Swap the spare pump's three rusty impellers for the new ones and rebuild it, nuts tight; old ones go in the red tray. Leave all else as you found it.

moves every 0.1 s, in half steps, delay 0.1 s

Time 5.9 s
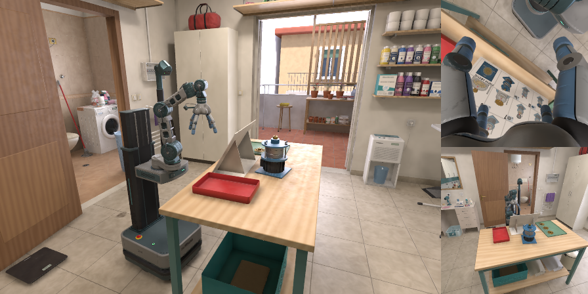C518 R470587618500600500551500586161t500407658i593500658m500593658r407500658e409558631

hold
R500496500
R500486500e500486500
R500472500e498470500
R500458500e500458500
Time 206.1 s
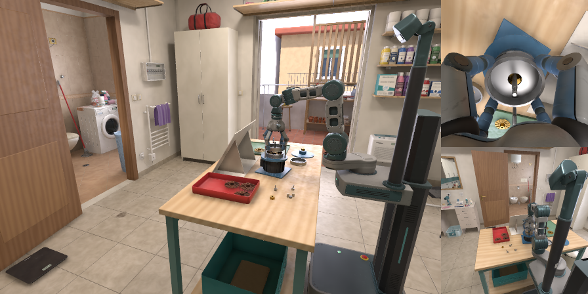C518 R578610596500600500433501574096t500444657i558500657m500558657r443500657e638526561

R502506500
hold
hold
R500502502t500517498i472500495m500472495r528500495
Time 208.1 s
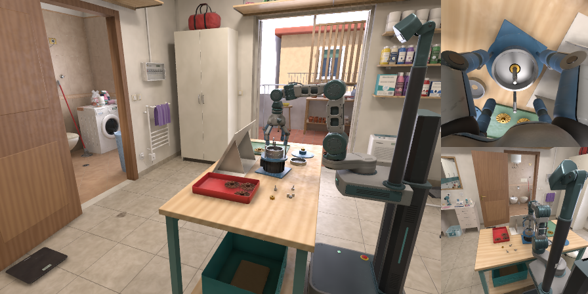C518 R578598597500600500433500575117t500432657i568500657m500568657r433500657e640526561

R508470535e492502510
R514488560
R520500588
R525508609
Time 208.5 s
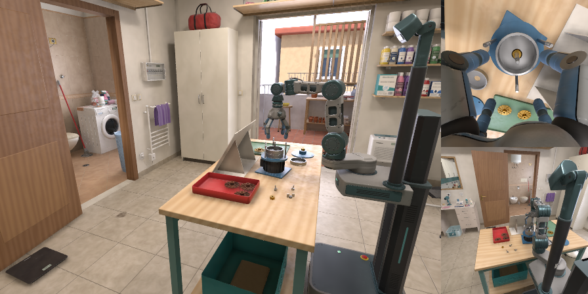C518 R581593609500600500433500574117t500432657i568500657m500568657r433500657e638526566

R526514617
R526520615
R526524615
R526528617
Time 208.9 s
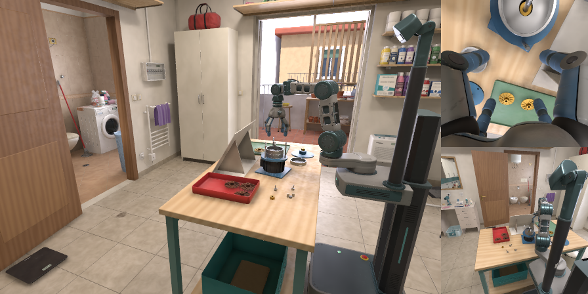C518 R586596630500600499433501574117t500432657i568500657m500568657r433500657e636528577

R528532615
R527538611
R525544609
R524548607
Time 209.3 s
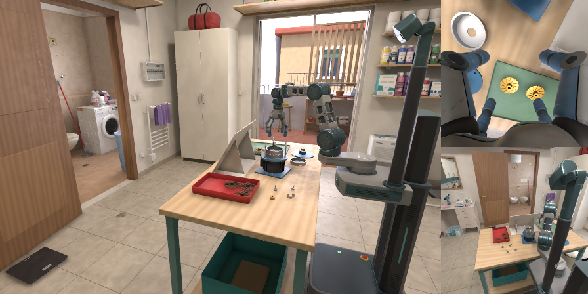C518 R591603655500600499433501574117t500432657i568500657m500568657r433500657e632531594

R523556603
R522564598
R518574582
R514578562
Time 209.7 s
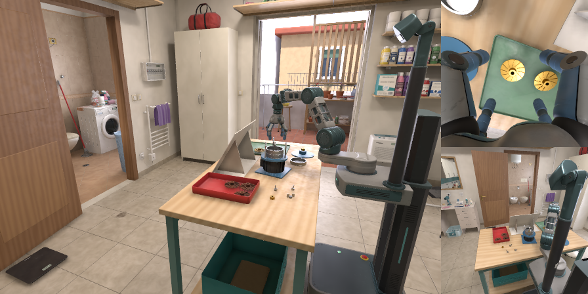C518 R596616676501600499433501574117t500432657i568500657m500568657r433500657e631538613

R508570537
R502556518
R499532506
R500510500
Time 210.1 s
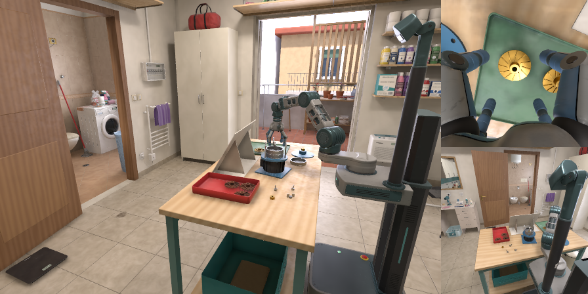C518 R598630684500600499433501574117t500432657i568500657m500568657r433500657e630544623

hold
hold
hold
hold
R500502500t500513500i488500500m500488500r512500500
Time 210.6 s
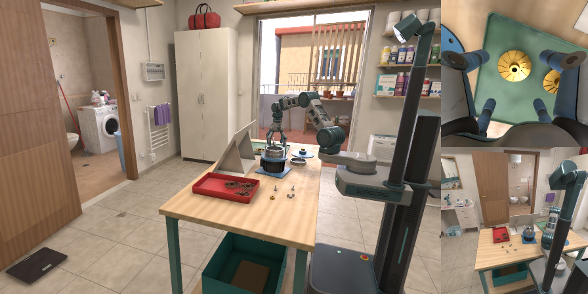C518 R598630684500600500433500574117t500432657i568500657m500568657r433500657e630545623

R500504500
R500506500t500513500i488500500m500488500r512500500
R500506498t500512500i488500500m500488500r512500500
R500506498t500512500i488500500m500488500r512500500
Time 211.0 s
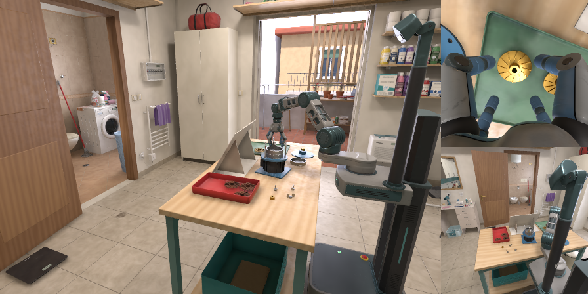C518 R598631684500600500433500574092t500446657i556500657m500556657r444500658e630545623

R500506498t500512500i488500500m500488500r512500500
R500508498t500512500i488500500m500488500r512500500
R500508498t500511500i488500500m500488500r512500500
R501508496t500511500i488500500m500488500r513500500
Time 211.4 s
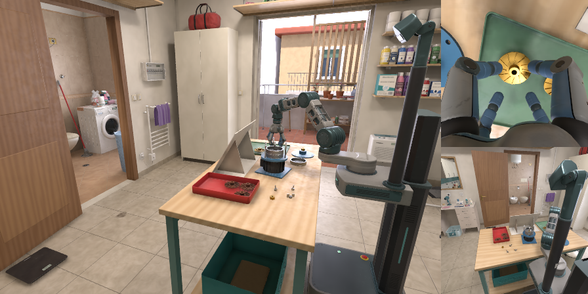C518 R598633683500600500433500574063t500461657i542500658m500542658r458500658e629545623

R501508496t500511500i488500500m500488500r513500500
R499508496t500504500i491500500m500491500r508500500
R500508498t500505498i491500497m500490497r509500497
R500508498t500503500i496500500m500495500r504500500
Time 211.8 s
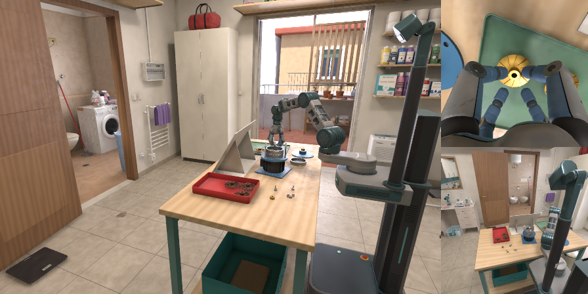C518 R598635683500600500433500574040t500471657i529500658m500530658r471500658e629545623

R502508498t500506498i491500496m500491496r510500496
R500506498t500512495i481500491m500482491r519500491
R500506498t500501500i497500499m500497499r503500499
R500506498t500505498i491500496m500491496r509500496
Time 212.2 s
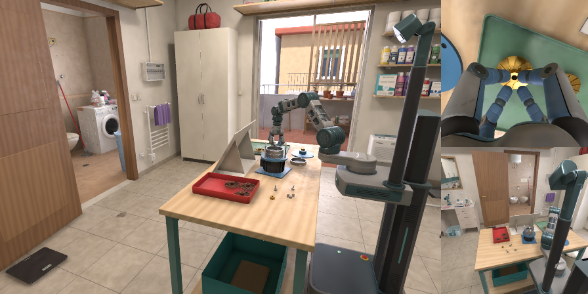C518 R598636682500600500433500574017t500481654i516500652m500516652r485500652e629545623

R500508498t500496503i506500504m500506504r495500504
R500520500t500505498i494500498m500494498r507500498
R500530500t500495503i510500505m500510505r489500505
R500524500
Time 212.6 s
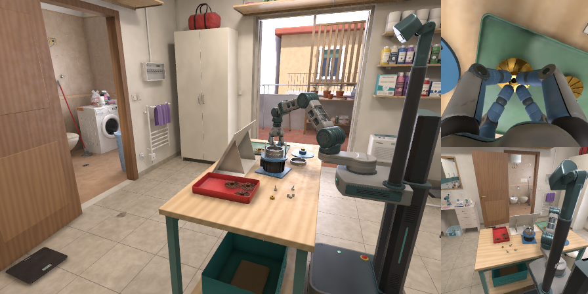C518 R598639682500600500433500574016t500481655i516500653m500515653r486500653e628546623

Rt500494503r487500506
Rm500505502r489500504
Rr496500501
Rt500504501i497500501m500497501r503500501
hold
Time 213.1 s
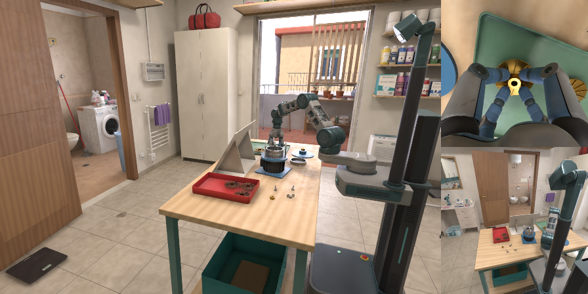C518 R598641682500600500433500574029t500476657i524500657m500524657r476500657e628547624

Rt500505500i496500500m500496500
Rt500506500i495500500m500495500r505500500
Rt500506500i495500500m500495500r506500500
Rt500500499i495500500m500495500
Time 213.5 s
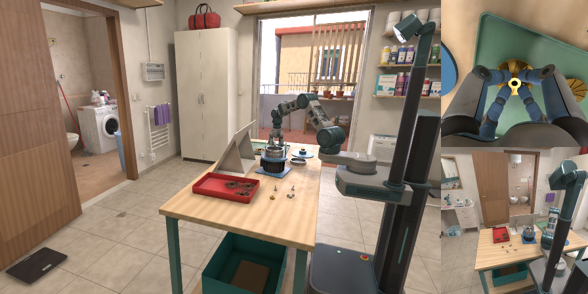C518 R598641682500600500433500575021t500481658i521500657m500520657r480500658e628547624

Rt500503498i497500498m500497498r503500498
Rt500506497i493500496m500492496r507500496
Rt500509496i489500494m500488494r511500494
Rt500509496i488500494m500487494r512500494
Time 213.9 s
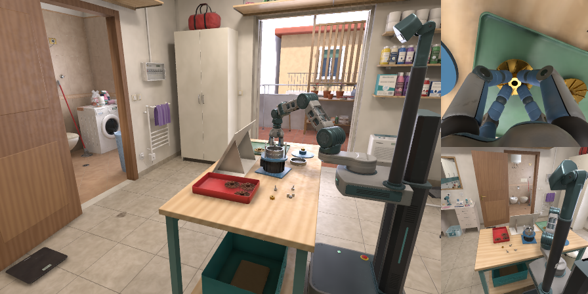C518 R598641682500600500433500574019t500482657i519500658m500519658r481500658e628547624

R500500500
R500482500
R500458498
R496422491
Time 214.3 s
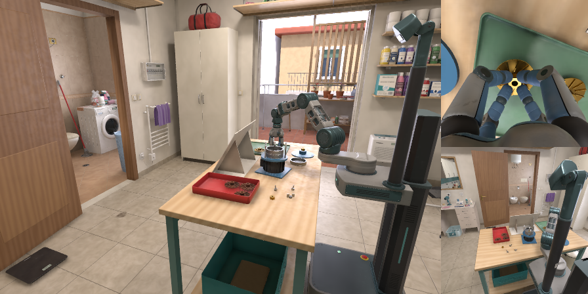C518 R598639682500600500433500574018t500482657i519500657m500519657r482500657e628546623

R495396477e507470457
R490386455
R485388432
R479400415
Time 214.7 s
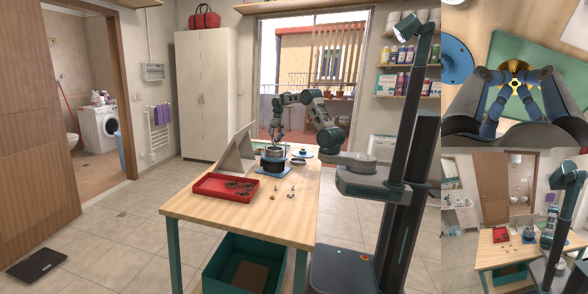C518 R596617675500600500433500574018t500482657i519500657m500519657r482500657e630540615

R476414401
R473428389
R474438385
R473448381
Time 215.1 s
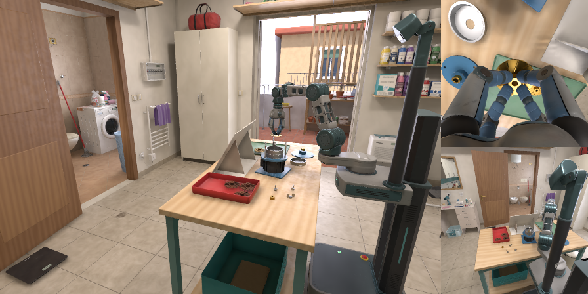C518 R591600654500600500433500574018t500482657i519500657m500519657r482500657e632532597

R472454377
R472462373
R469470372
R469478372
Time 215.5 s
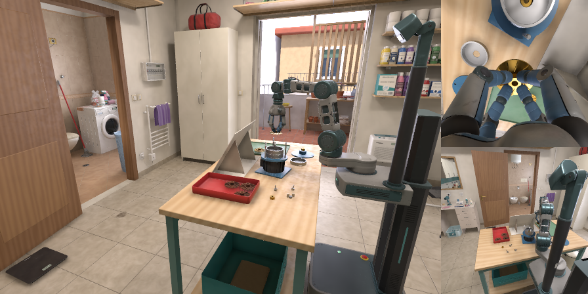C518 R585591628500600500433500575018t500482657i519500657m500519657r482500657e636527579

R470486376
R475494389
R479504408
R486518440
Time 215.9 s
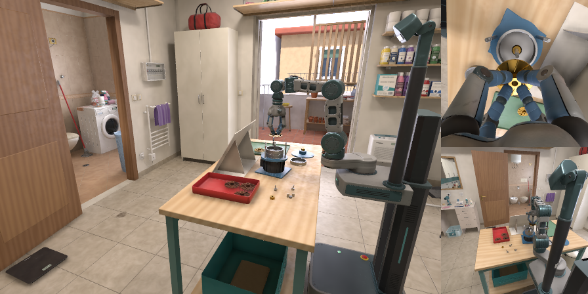C518 R579589603500600500433500574018t500482657i519500657m500519657r482500657e639526565

R493526469
R497518488
R500506498
hold
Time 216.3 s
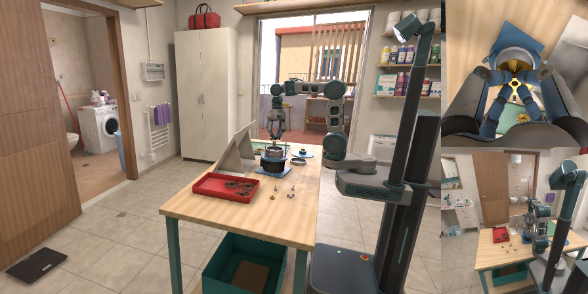C518 R578593596500600500433500574018t500482657i519500657m500519657r482500657e640526561

hold
hold
R500502502
R502508502
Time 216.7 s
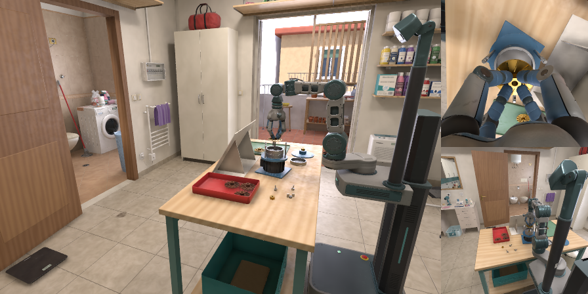C518 R578593596500600500433500574018t500482657i519500657m500519657r482500657e640526561

R502524502
R502540500
R500556500
R500564500
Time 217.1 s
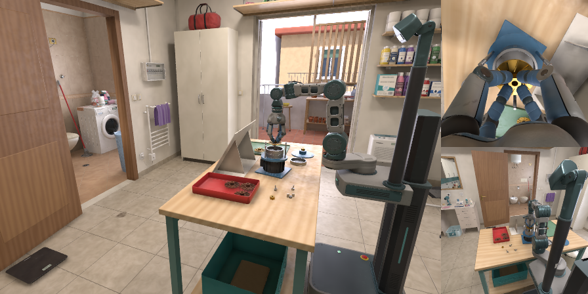C518 R578602597500600500433500574018t500482657i519500657m500519657r482500657e639526561

R500554500
R500540500e489502496
R500520500
hold
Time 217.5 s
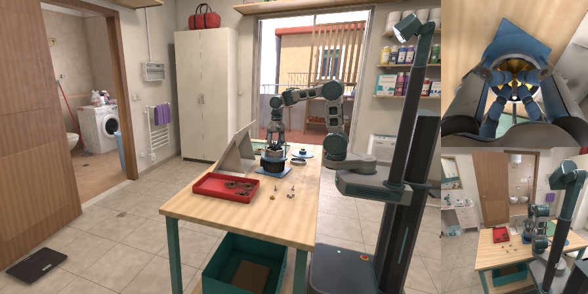C518 R578611597500600500433501574017t500482657i519500657m500519657r482500657e637526561

hold
R500502502t500506498i491500496m500490495r509500496
Rt500502500i497500499m500497499r503500499
Rt500499500i501500500m500501500r499500500
Rt500497500i503500500m500503500r497500500
Rt500495500i505500500m500505500r495500500
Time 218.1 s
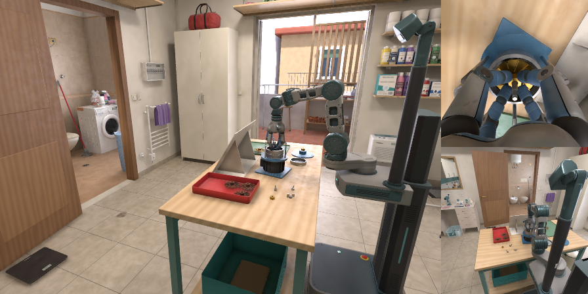C518 R578611597500600500433500574019t500482658i520500658m500519658r481500658e637526561

Rt500493500i506500500m500506500r494500500
Rt500493500i506500500m500506500r493500500
Rt500494500i506500500m500506500r494500500
R502498500t500496500
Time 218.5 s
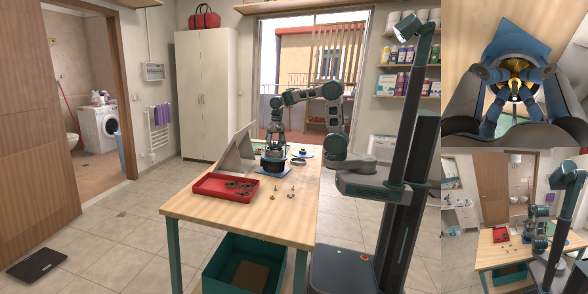C518 R578611597500600500433500574032t500475657i525500657m500525657r475500657e637526561

R502480500t500498500i502500500m500502500r498500500
R500456500t500504499i494500498m500494498r506500498
R500432500t500508497i488500496m500488496r511500496
R500422502t500501500i499500500m500499500r501500500
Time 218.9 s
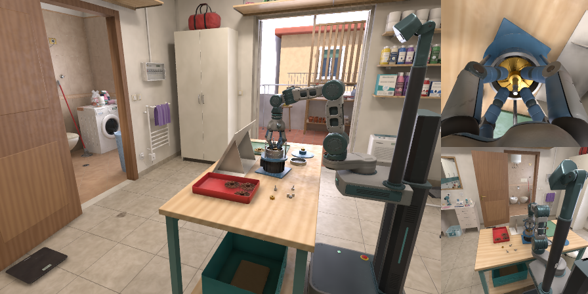C518 R578606597500600500433500574036t500473657i527500657m500527657r473500657e638526560

R510434506t500502499i497500499m500497499r503500499
R522456516t500498502i503500502m500503502r497500502
R549478536t500502499i496500499m500497499r503500499
R574494555t500505498i492500497m500492497r508500497
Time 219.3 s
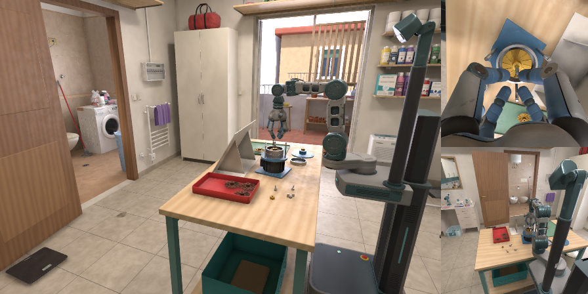C518 R581592599500600500433500574027t500476657i523500656m500522656r478500656e643526560

R593512567t500499501i503500502m500503502r497500502
R600526572t500497502i505500502
R600540572m500507503r493500503
R598552570
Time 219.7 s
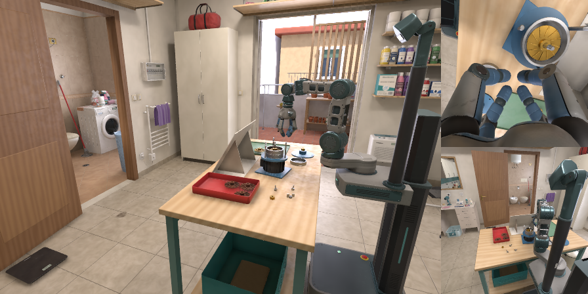C518 R601596613499600499433500574028t500476657i523500657m500523657r477500657e650526560

R591568566
R581582558
R563594545
R546598533
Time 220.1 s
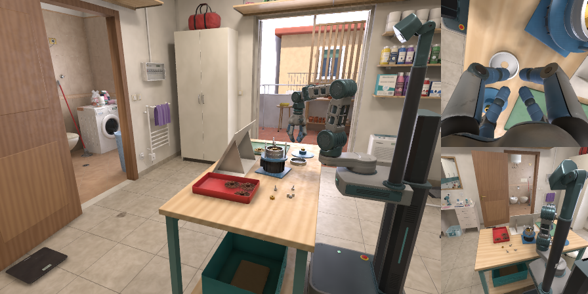C518 R618609625499600499433500574031t500475657i525500657m500525658r475500658e650526564

R527586519
R512568510
R505538503
hold
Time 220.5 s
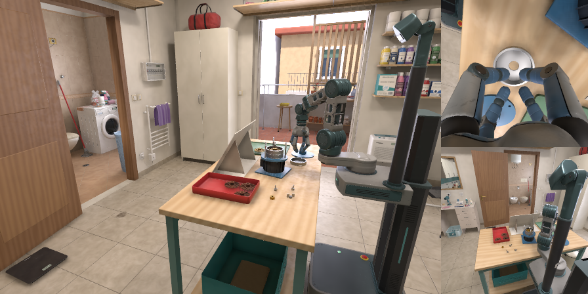C518 R624627630500600499433501574031t500475657i525500657m500525658r475500658e648525573

hold
hold
R500506500t500494500i506500500m500506500r494500500
R500512500t500482500i518500500m500518500r482500500
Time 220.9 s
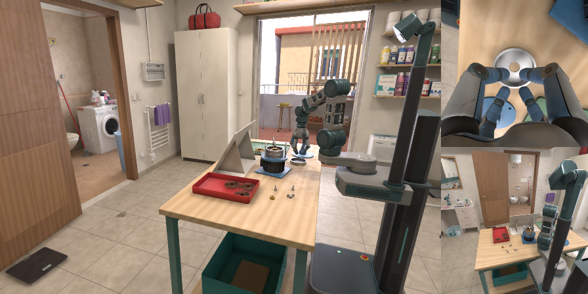C518 R625628630500600500433500574031t500475657i525500657m500525658r475500658e647525573

R500516500t500471500i529500500m500529500r471500500
R500520500t500465500i537500500m500536500r464500500
R500522500t500474500m500528500r472500500
R500522500
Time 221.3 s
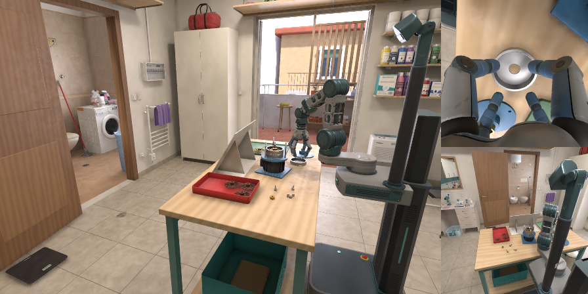C518 R625632630500600500433500574084t500447658i550500658m500550658r450500658e647525575

R500520500
R500518500i503500500
R500518500
R500518500
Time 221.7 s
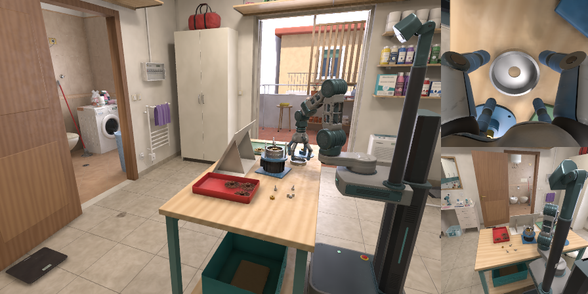C518 R625636630500600500433500574115t500433658i566500657m500567658r433500658e646526578

R500522500e485506507
R500528500e482508510
R500528498e487506515
R500524500
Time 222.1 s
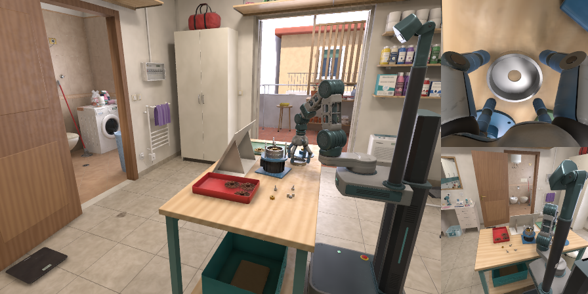C518 R625641630500600499433500574115t500433658i567500658m500567658r433500658e643527581

R500514500
hold
hold
hold
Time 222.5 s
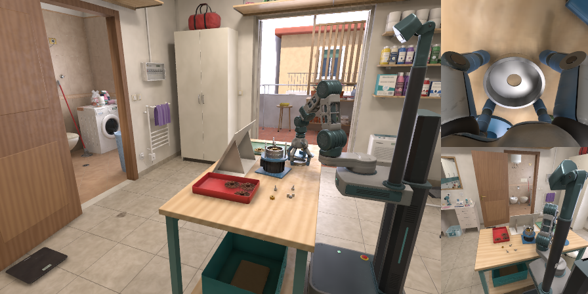C518 R624644630500600500433500574115t500433658i567500658m500567658r433500658e642527583

Rt500504500i495500500m500496500r504500500
hold
Rt500504500i495500500
Rt500504500i495500500m500496500r504500500
Rt500504500i495500500m500496500r504500500
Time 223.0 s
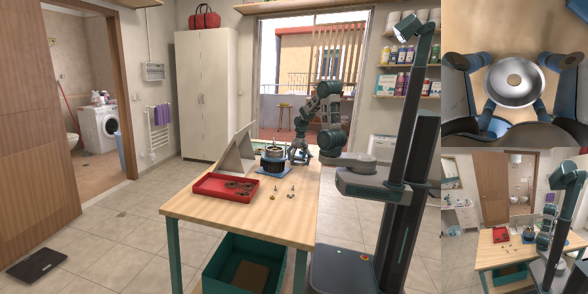C518 R624644630500600500433500574108t500437658i563500658m500564658r436500658e642527583

Rt500504500i495500500
Rt500505500i495500500m500496500r504500500
Rt500500499i499500500m500496500r504500500
Rt500499500m500496500r500500499
Rt500505499i493500499m500494499r506500499
Rt500515498i478500497m500480497r520500497
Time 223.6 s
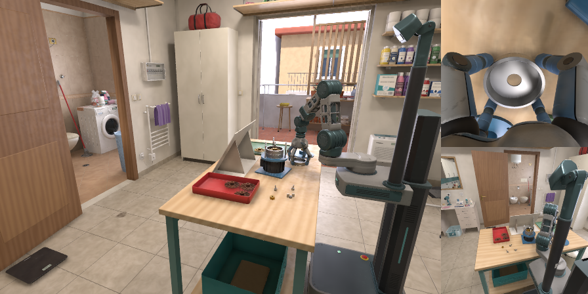C518 R624644630500600500433500574099t500441657i558500657m500558658r441500657e642527583

Rt500524496i465500492m500467492r534500493
R500496500t500524496i463500491m500463491r537500492
R500480500m500464491
R500458500
R498430498
R495404497
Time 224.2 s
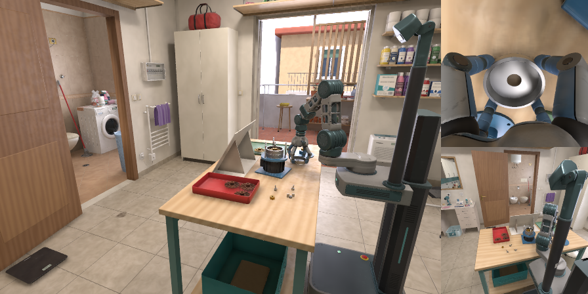C518 R624640630500600500433500574096t500442657i557500657m500557657r442500657e643527580

R488386490
R478382484
R466384477
R454390469
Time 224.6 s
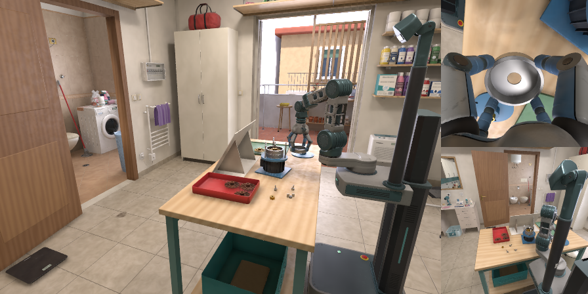C518 R622618628500600500433500574096t500443657i557500657m500557657r442500657e648526566

R441402458
R429414450
R417428443
R410444436
